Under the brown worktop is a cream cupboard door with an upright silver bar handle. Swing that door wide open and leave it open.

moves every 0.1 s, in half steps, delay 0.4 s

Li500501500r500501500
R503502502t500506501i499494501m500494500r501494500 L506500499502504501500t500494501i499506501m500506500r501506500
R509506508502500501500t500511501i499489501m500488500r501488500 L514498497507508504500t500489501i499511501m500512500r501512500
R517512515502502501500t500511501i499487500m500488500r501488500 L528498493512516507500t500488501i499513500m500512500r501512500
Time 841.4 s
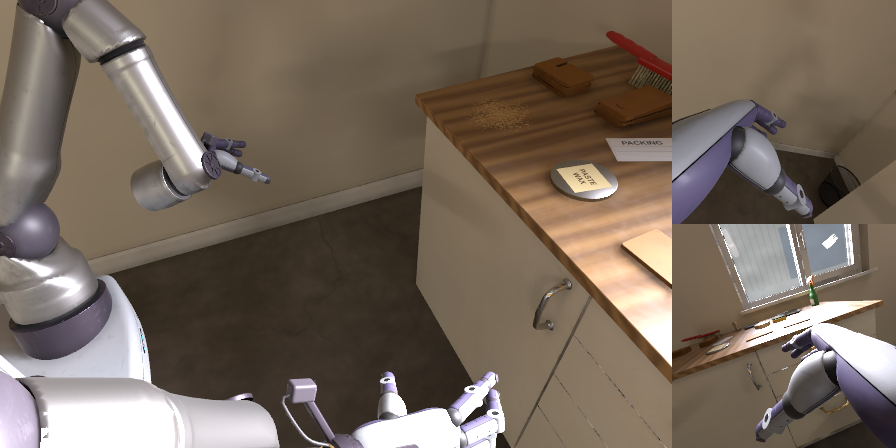C545 R518640315534554577594478474106t516488636i528615637m505616638r482616634 L444645442567560544554502416106t517512636i528385637m506384638r482384634

R523516519503502502500t500512500i499489500m500488500r501489500 L539496491515522509500t500494500i500505500m500499500r500505500
R530520523503502502500t500511500i499490500m500488500r501489500 L547494489516526512500t500491501i500504500m500501500r500505500
R534522525503502502500t500511500i499489500m500488500r501488500 L552492487518530513500t500499500i500502500m500503500r500503500
R539524529503504502500t500512500i499490500m500488500r501489500 L555490487520530513500t500498500i500503500m500505500r500504500
R543528529504504505500t500511500i499490500m500488500r501488500 L555488487520530513500m500505500
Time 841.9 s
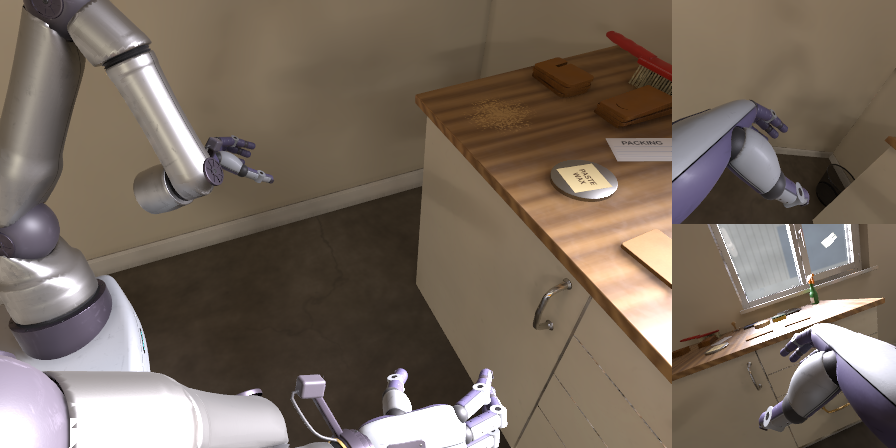C545 R521642317534553577594479473088t517499637i527603638m506604638r483604634 L448644441568560542546509412088t517501637i527398638m505396638r483396634

R544530532504504505500t500510500i499489500m500489500r501489500 L556488485520530513500t500495500i500503500m500501500
R542528531505504503500t500508500i500495500m500495500r500495500 L557488483520530513500t500484500i499509500m500505500
R542526531503504502500t500502500i500495500m500497500r500497500 L559488484519530512500t500498500i500502500m500501500
R544528532503504502500t500502500 L561486486519530512500t500505500i500497500m500501500
R544530532505504503500t500503499i500495499m500497499 L558486486520530513500
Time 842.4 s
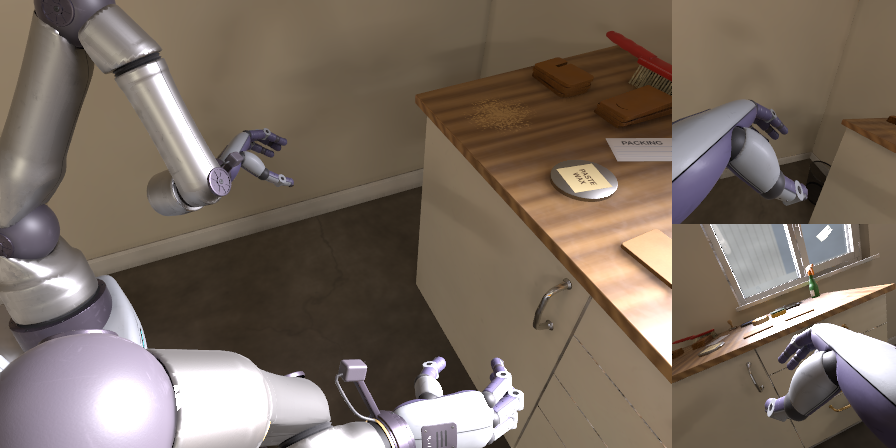C545 R532649324534551579594483470054t517516637i526587638m506586638r485587634 L463642437571562533518529406081t517497637i527400638m506398638r484400634

R543528529505504503500t500502500i500499500m500499500r500499500 L559484484519530512500
R544526532503504502500 L559486484518530513500
R544528532502504504500m500501500 L559486484520530513500
R542528531504504505500 L558486486520530513500
R542528531505504503500 L557488488519530512500
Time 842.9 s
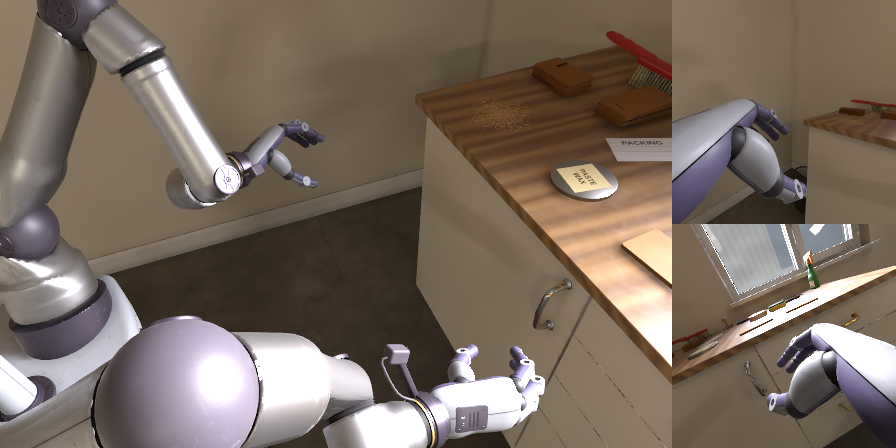C545 R543656333536549580593487466041t517522637i525579638m506580638r485582634 L479639432571566526488547412079t517496637i527401638m505400638r484400634

R542528535505504503500 L557488488519530512500
R540528534505504503500 L556490485518530513500
R540528534503504502500 L553490486519530514500
R541530537505504503500 L552492487520530513500
R536528536505506503500 L550494488519530512500
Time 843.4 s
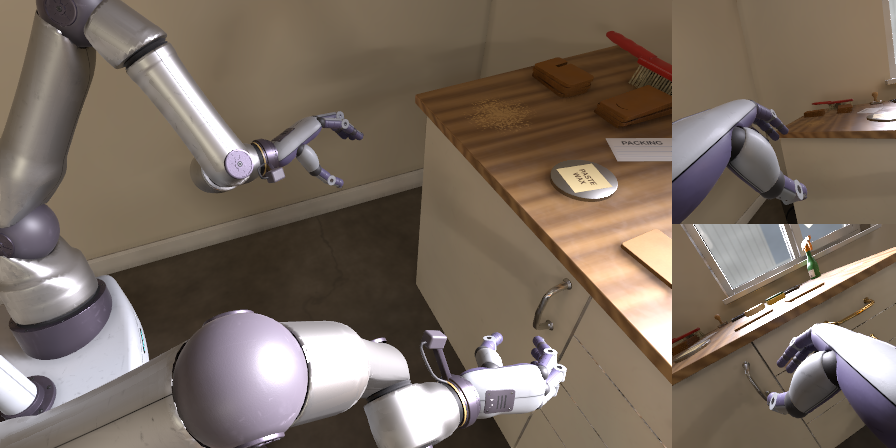C545 R555664341536546581593492463042t517523637i525580638m506581638r485581634 L495635428569570518459558429080t517497637i527401638m505400638r484400634

R532526536504506505500 L547496489518530513500
R526520535504504505500 L543498491518528513500
R520518529 L540500492518526513500
R515514521503502502500 L530502493515524509500
R511510516 L519502495510518506500
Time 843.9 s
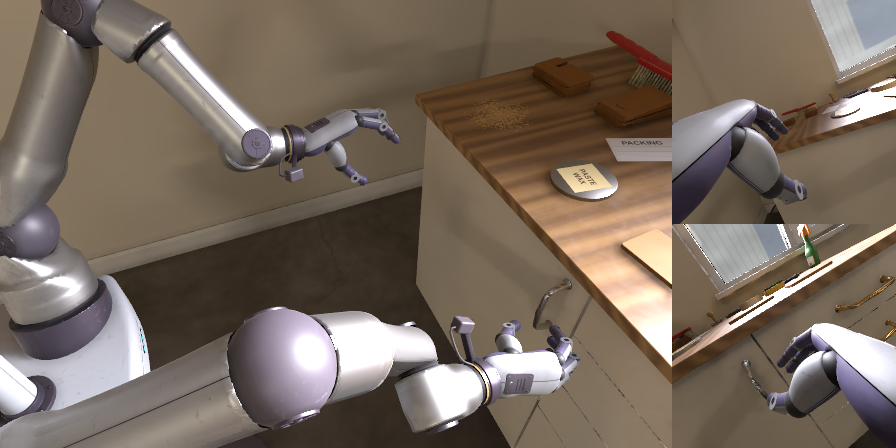C545 R566671351538544582591496460042t517523637i525580638m505581638r485581634 L509634424564576513435562456080t517497637i527400638m505400638r484400634

R504506512502502501500 L513502498505510503500
R501502506
L500500500
hold
Rt500501500i500498500r500499500
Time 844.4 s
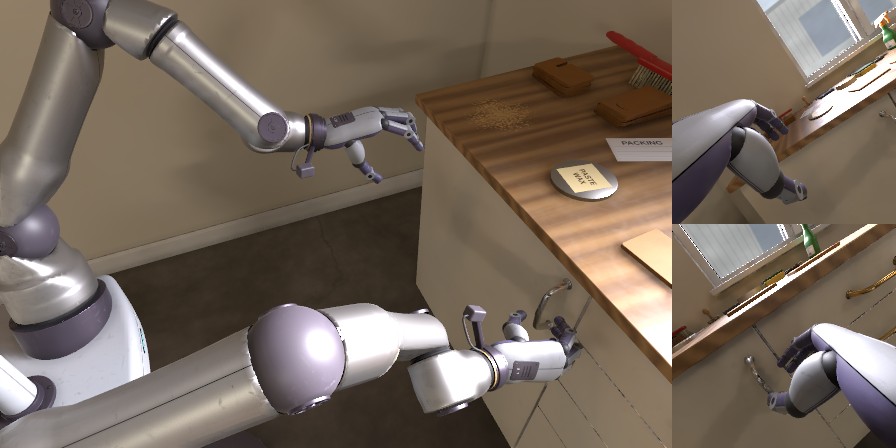C545 R571675358538542582591500458042t517523637i525580638m506581638r485581634 L517634422559580511423560479080t517497637i527400638m506400638r484400634

R503504507t500506500i499493500m500496501r501494500
R510510518
R515516528t500505500i499493500m500495500r501494500
R519518535t500505500i499493500m500494500r501494500
R519522538t500505500i499493500m500494500r501494500
R518522539t500505500i499493500m500494500r501494500
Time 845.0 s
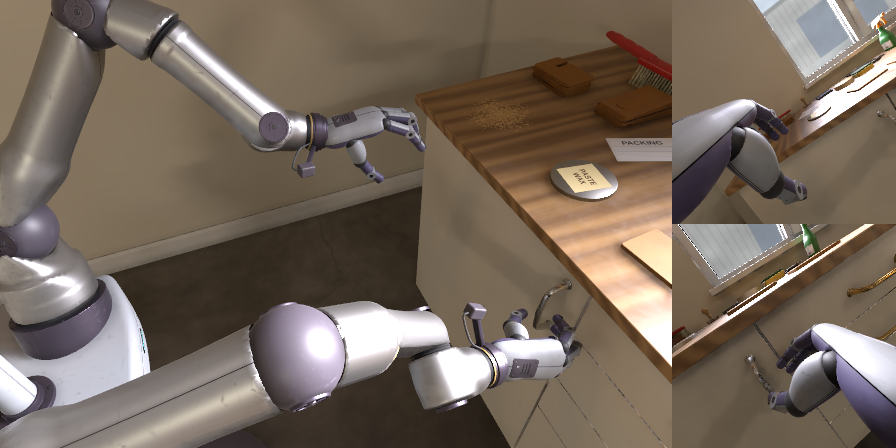C545 R571676359538542582590500457036t517525637i525576638m505579638r486578634 L518634422559580511423560480080t517497637i527400638m506400638r484400634

R516518535t500505500i499493500m500494500r501494500
R513514529t500505500i499493500m500494500r501494500
R507510519t500505500i499493500m500494500r501494500
Rt500505500i499494500m500494500r501494500
R502500501t500505500m500494500r500499499
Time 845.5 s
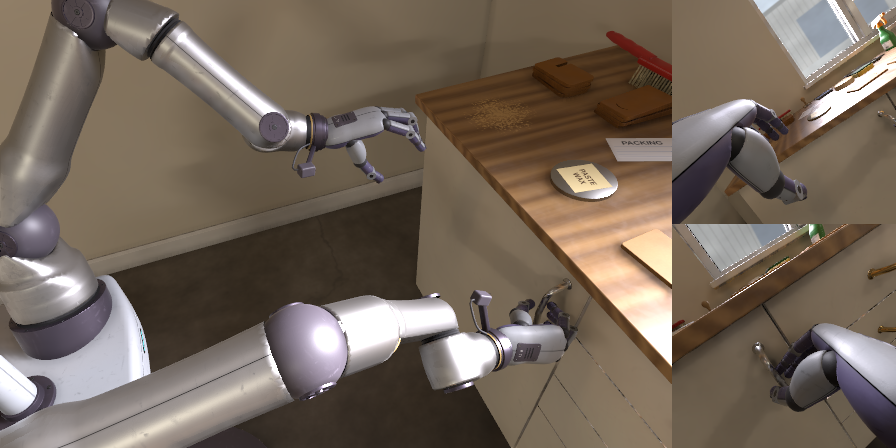C545 R576681369538542582591500458019t517533637i524566638m506570638r487569634 L518634422559580511423560480080t517497637i527400638m506400638r484400634

Rt499505500i500497499m500494500r500500499
Rt499506500i500498499m500494500
R492500498500502500500t500506499 L503500499502502501500
R482500496500504500500i500496499m500499499 L507504500503504502500
R466500493500508500500t501512495i499489497m500498498r500498499 L511506497504506505500
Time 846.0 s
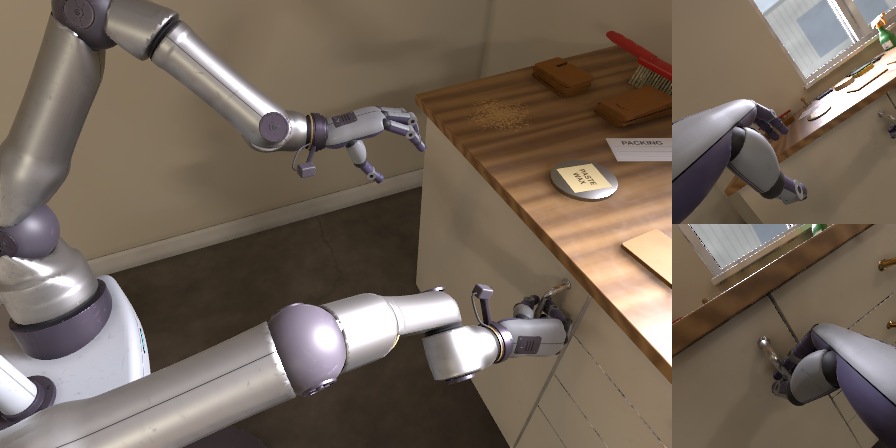C545 R578683372538542582591500457003t517540637i523558639m506561638r487563634 L518634422559580511423560480080t517497637i527400638m506400638r484400634

R450502490500514500500t503521490i499482493m500495496r500496499 L515510498504510505500
R426502490500518500500t503525488i498476490m500493496r500495498 L518512497507512504500
R407502490500522500500m500493496 L518516497509514505500
R395502492500524500500i498477490r500495498 L519518495510514506500
R388502495499526502500 L520524498512516507500
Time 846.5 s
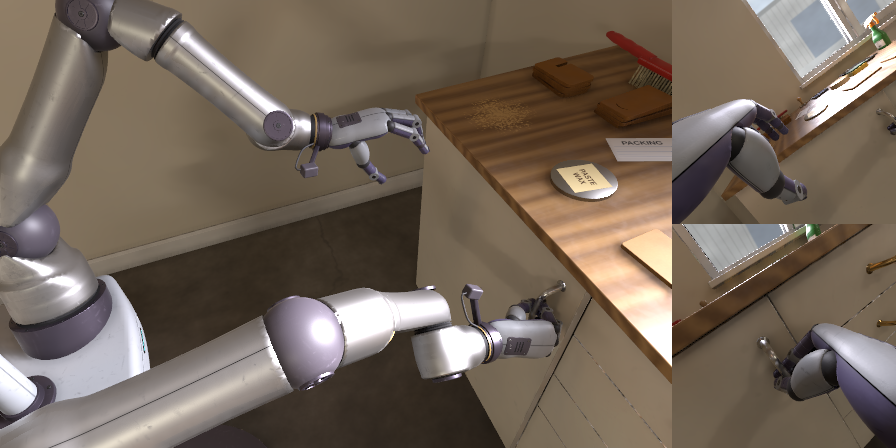C545 R573683371542542580588500453000t517547636i523559639m505557637r487565634 L519635422558581511421559484080t517497637i527400638m505400638r484400634

R385502500499526502500m500494497r500496499 L519526500512516507500
R385502504500528500500 L518530502512518507500
R389502509500528500500 L516534501510518506500
R396502513500526500500 L516536501510516506500
R409502515500522500500 L513538501510514506500
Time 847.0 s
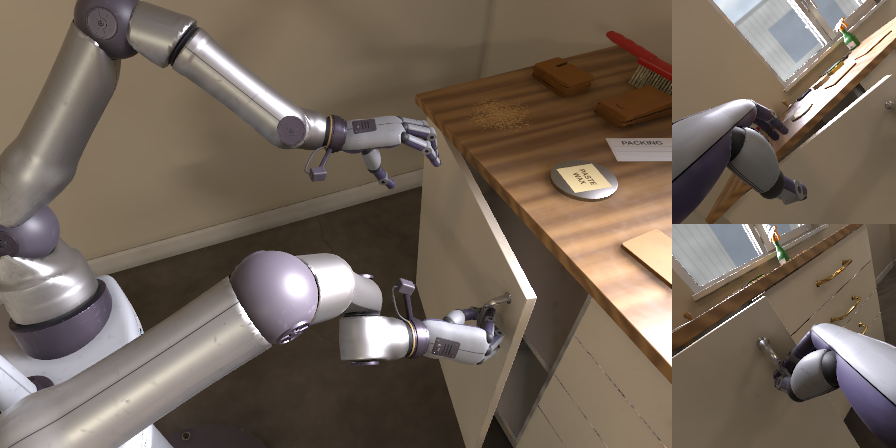C545 R548683368559542569576500435000t517548635i523557639m505555636r487563633 L524640421554584511416554501080t517497637i527400638m506400638r484400634

R425502515500518500500t503523489i498480491 L513538501509514505500
R445502513500514500500t501511496i499490497m500498499r500498499 L513538501507512504500
R463502510502510501500t500499500i500501500m500501500r500501500 L511538502505506503500
R480502506502506501500 L510536504502502501500
R491502504500502500500t500499500i500504501m500502500r500502500 L511532502
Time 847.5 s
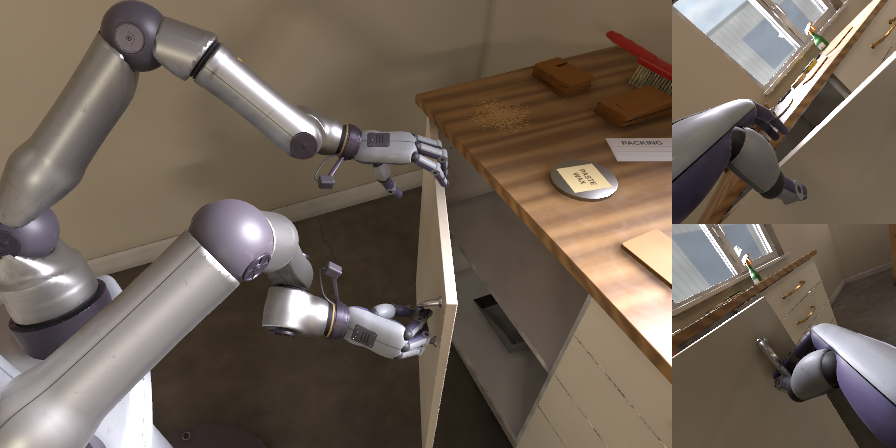C545 R522683369573542554559500420000t517548635i523557639m505554636r487563633 L528650421550586511414548519080t517497637i527400638m506400638r484400634

Rt500498500i500502500m500502500r500503500 L509528501
Rt500497500i501506501m500504500r500504500 L506524501
Rt500489500i501508499m500510500r499509500 L505522503
Rt500485501i501513500m500512501r499510500 L504518500
Rt500488501i501512500m500512501 L503510499
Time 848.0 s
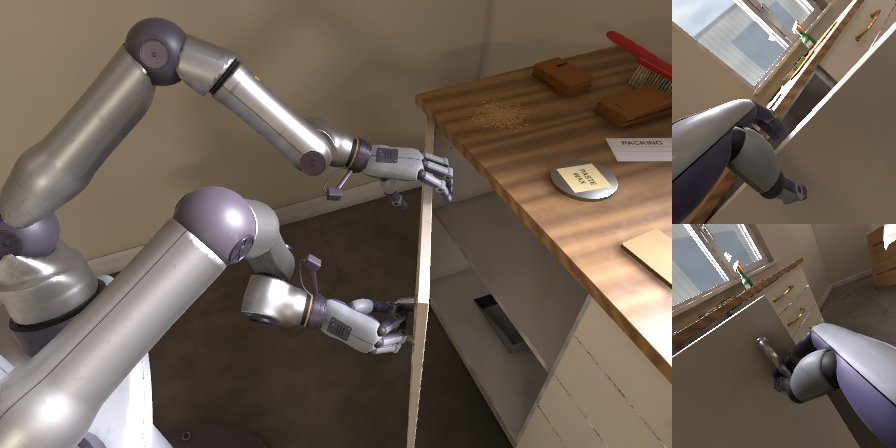C545 R514683371576542549554500416000t517546636i523560639m505556636r487564633 L531660421549587511414545524080t517497637i527400638m505400638r484400634

Ri501506499r500502500 L502504501
Rr500499500
Ri500499498r500498500
Ri500498499r500498500
R493496493t500495500i500504500m500506500r500504500
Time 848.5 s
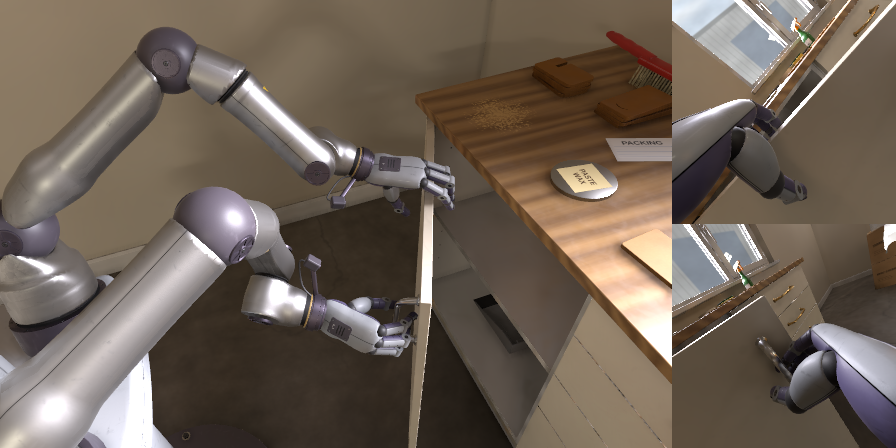C545 R514683371576542549554500416024t517531637i524573639m506570637r486575634 L532664422549587511414545524080t517497637i527400638m506400638r484400634

R478490482t500493500i501507500m500508500r499507500
R463484465
R449484445i500503500
R447490425 L493500500502502501500
R453500412 L480500502504506500500
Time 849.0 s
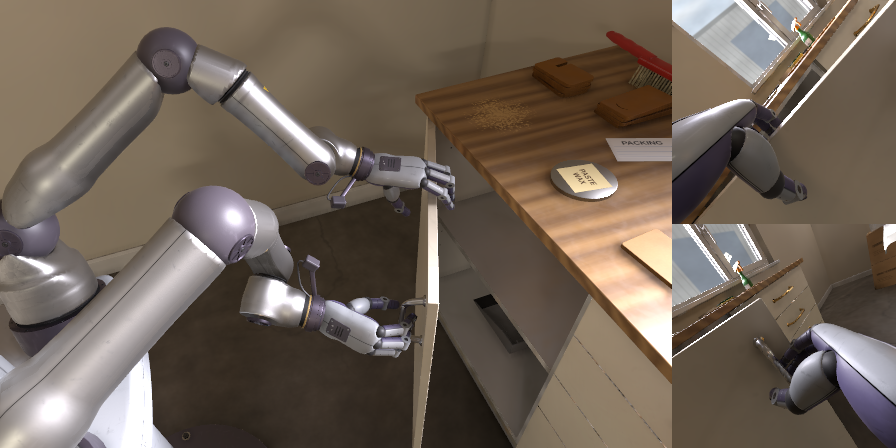C545 R513682370576542549554500416030t517528637i525575638m506575637r486575634 L533664422549587511414545524080t517497637i527400638m506400638r484400634

R461510410 L464500506506508501500
R467516412 L449500511508512502500
R477516427 L431502516510516504500t500500499i500504500
R486514447 L418502523512520503500
R492510467500502500500 L407502532516522505500i500504500
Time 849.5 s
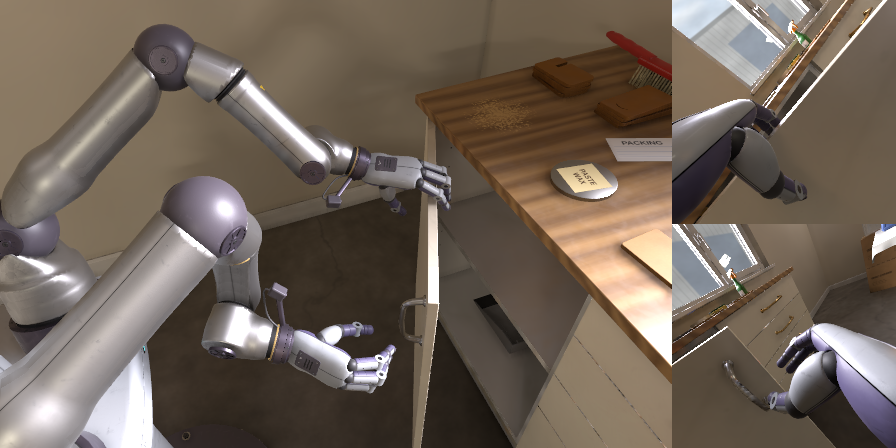C545 R501680352576542549554500416040t517524637i525580638m505580637r486581634 L530664422549586512415544527081t517497637i527399638m505400638r484400634

R498504487 L405502540517524506500
L408502547516522505500
R500500500 L412500552516522505500i500502501
L415498558516522508500i500499500
L418496565516520508500
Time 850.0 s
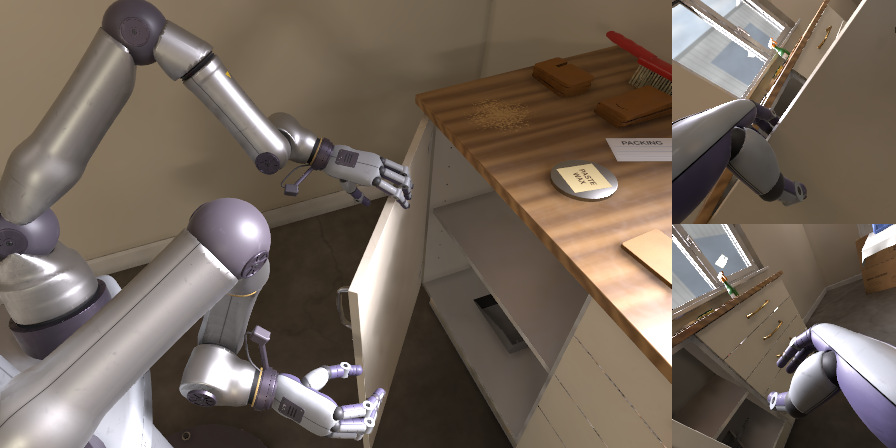C545 R496683337576542549554500416040t517524637i525580638m505580637r486581634 L509664429548586515419537546080t517497636i527400638m506400638r484400634

L425496569516518508500
L430496576516518508500
L435496582516520508500
L441496588514518508500
L447496590514516508500
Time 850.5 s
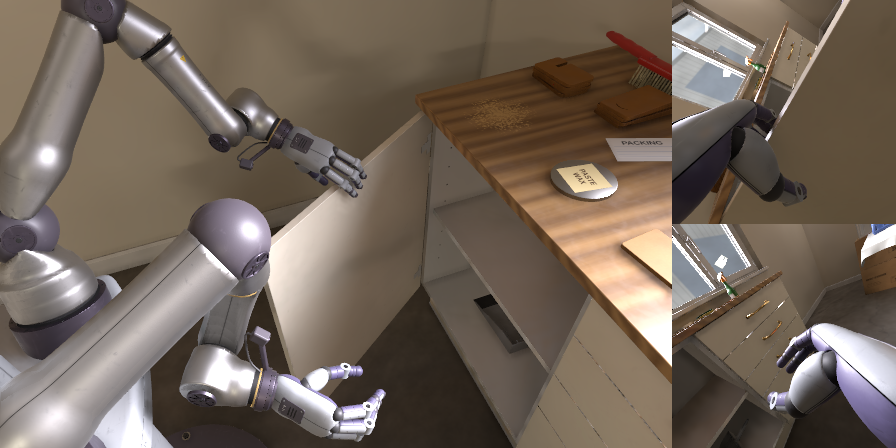C545 R496683337576542549554500416040t517524637i525579638m506580637r486581634 L487663444547586519429525566080t517497636i527401638m505400638r484400634

L456496590514516508500
L464496586512516507500
L471496578509514505500
L479496569507512504500
L484498561507510504500
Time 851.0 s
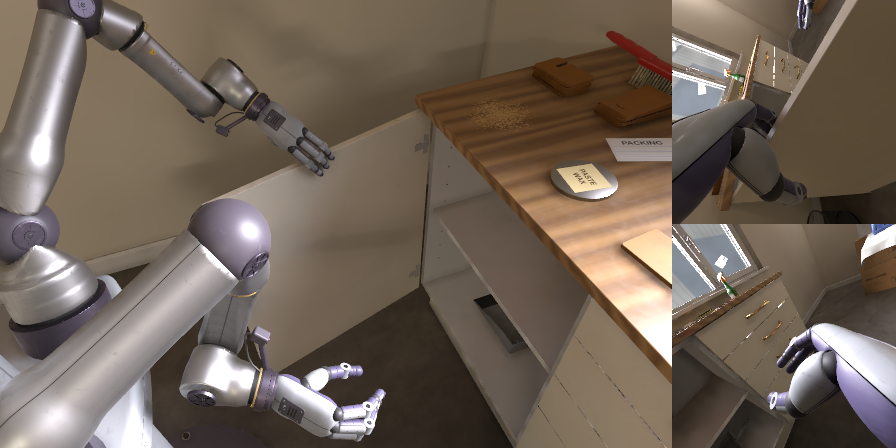C545 R496683337576542549554500416040t517524637i525579638m506580637r486581634 L470662467545586523440509580080t517497636i527401638m506400638r484399634

L487498551507508504500
L491498541505506503500
L496498530503506502500
L496500521
L498500511502502501500
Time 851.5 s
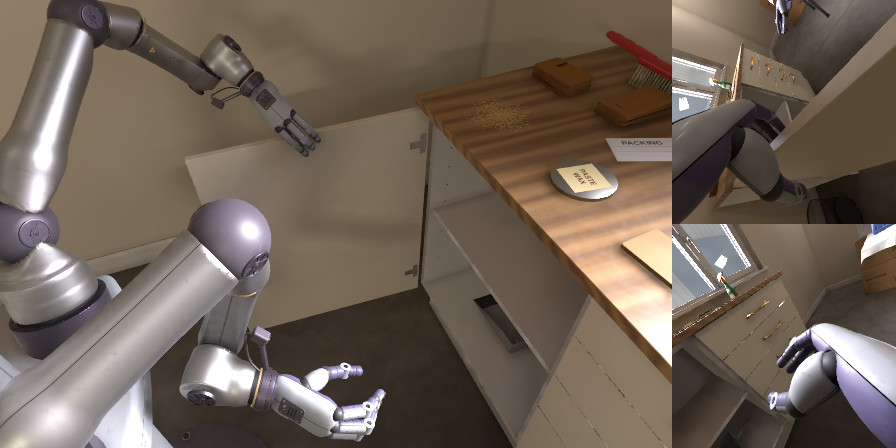C545 R496683337576542549554500416040t517524637i525579638m506580637r486581634 L463661486544586525450500587080t517497636i527401638m506400638r484400634

L500498504
hold
L502500497t501497501
Lt500499501
hold
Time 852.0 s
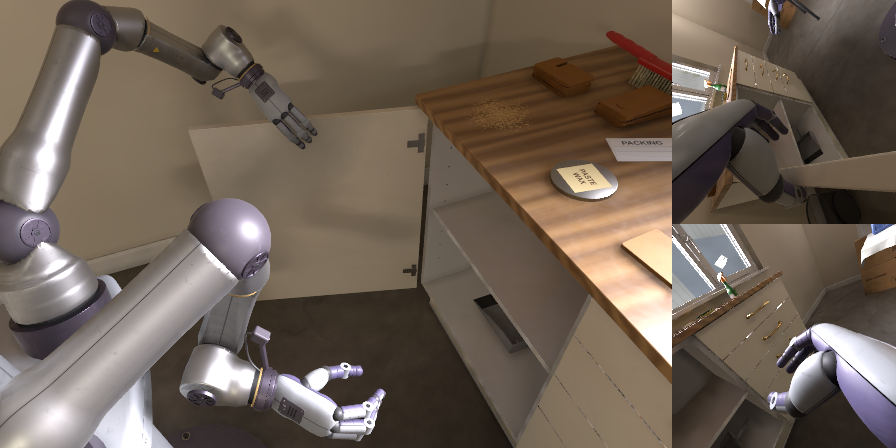C545 R496683337576542549554500416040t517524637i525579638m506580637r486581634 L462661493544586525454497589082t515499636i527401638m506400638r484400634

hold
L497484501t500504500i500496500m500496500r500496500
L494468499t500510500i501491501m500490500r499490500
L487448494
L480436490i501494500
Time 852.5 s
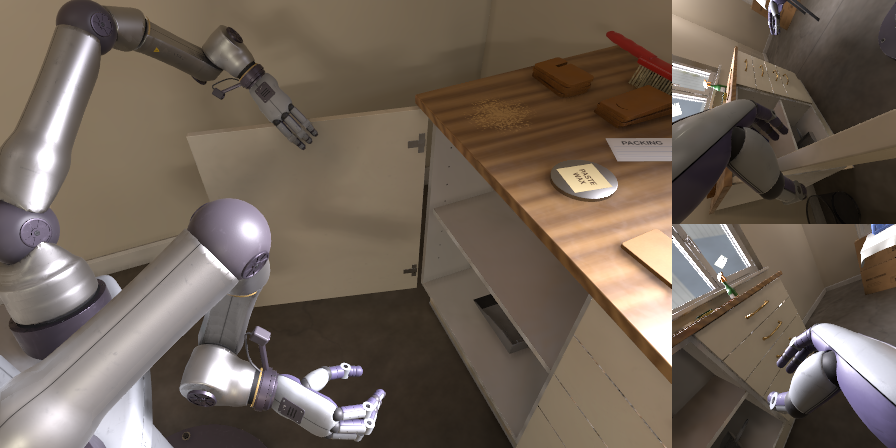C545 R496683337576542549554500416040t517524637i525579638m505580637r486581634 L462661492543586525454497589080t516497637i527401638m506400638r484400634

L470428484
L461428479
L459436475
L460446473
L469464478
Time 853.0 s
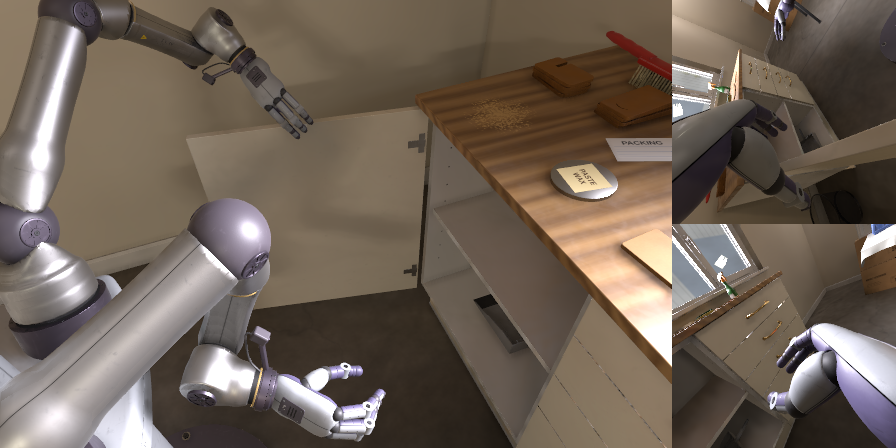C545 R496683337576542549554500416040t517524637i525579638m505580637r486581634 L459649491544586525454497589099t516507637i528391639m506390638r483390634

L476476485
L488490493
L495496497
hold
hold
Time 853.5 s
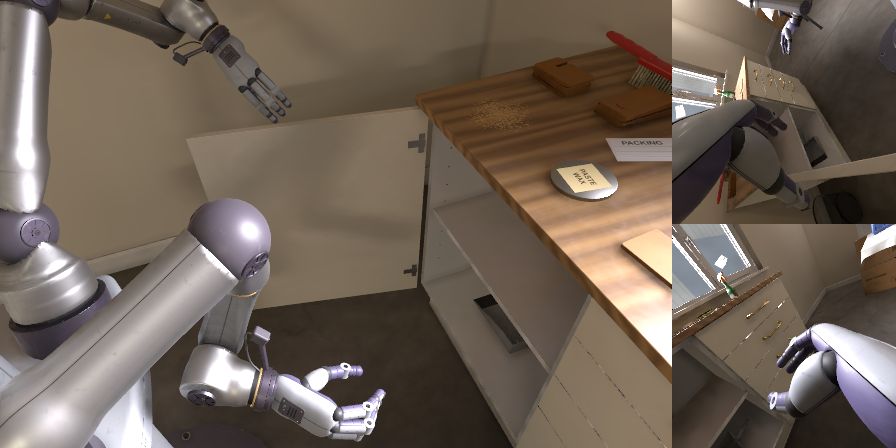C545 R496683337576542549554500416040t517524637i525579638m506580637r486581634 L449634485544586525454497589100t516507637i528391638m506390638r483390634

hold
hold
hold
hold
hold
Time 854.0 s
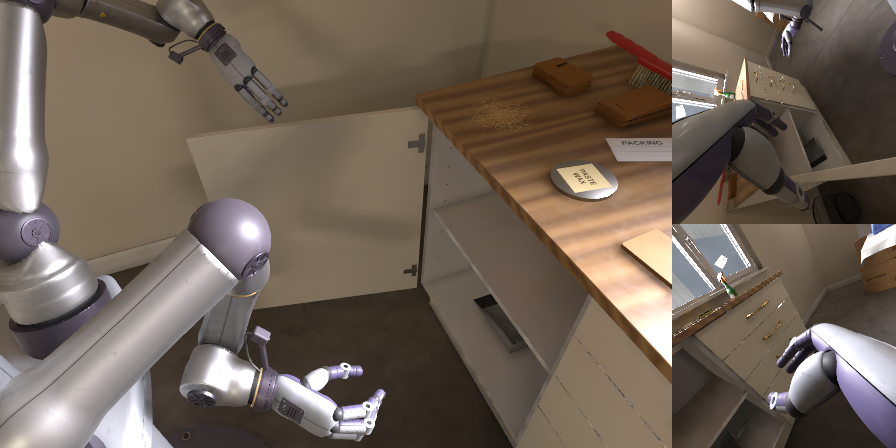C545 R496683337576542549554500416040t517524637i525579638m505580637r486581634 L448633484544586525454497589100t516507637i528391638m505390638r483390634

hold
hold
hold
hold
hold
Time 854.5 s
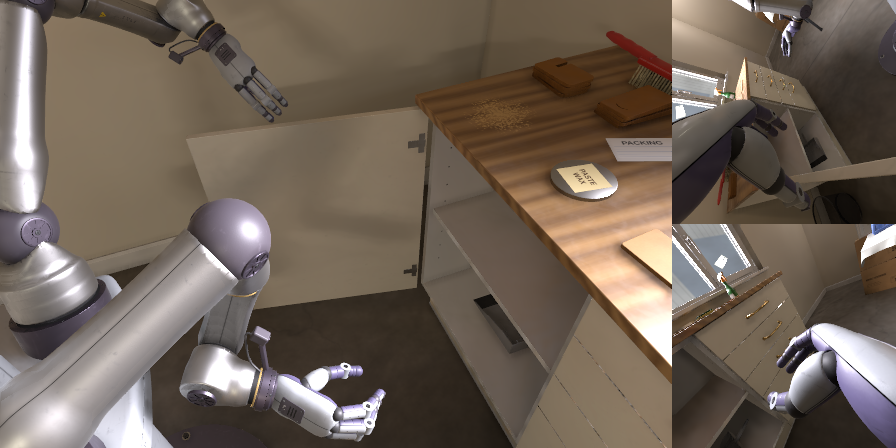C545 R496683337576542549554500416040t517524637i525579638m506580637r486581634 L448633484544586525454497589100t516507637i528391638m505390638r483390634

done
